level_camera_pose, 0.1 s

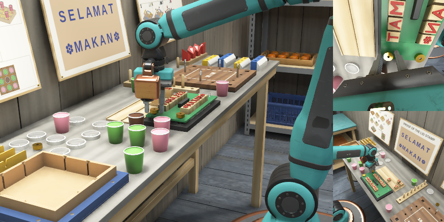R -41 405 1255, 0 100 0, 99 0 -14, 33. Camera 455, 0 31 95, 100 1 0
R490601564500600500599500486033

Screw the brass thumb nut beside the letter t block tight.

R490601564500600500591500543033
